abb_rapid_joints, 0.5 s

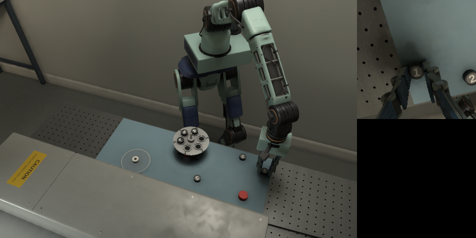R joints 8 51 9 77 -8 52 40, 629 -32 27, 1 0 -100, -61 -79 -1, 24. Torso joints 383. Camera 1124 -484 941, -66 18 -73, 29 96 -2
MoveAbsJ [8.5,51.3,8.7,77.1,-8.5,51.8,39.8], vmax, fine, tool0;
g_MoveTo 24.4;
Set_torso [382.7];

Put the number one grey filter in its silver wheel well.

MoveAbsJ [12.4,45.6,9.6,81.3,-8.4,53.3,33.9], vmax, fine, tool0;
g_MoveTo 13.5;
